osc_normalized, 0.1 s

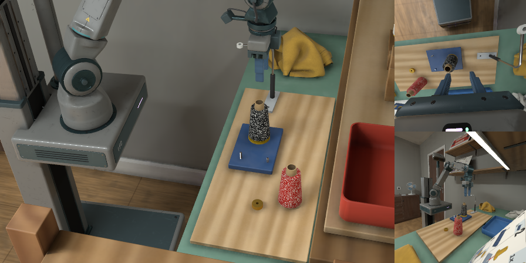R 563 18 1070, 1 -1 -100, 7 100 -1, 45. Camera 732 -1210 1945, -21 73 -65, 97 22 -7

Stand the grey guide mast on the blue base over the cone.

[0.006, 0.163, 0.031, 0.004, 0.003, 0.036, 0.28]
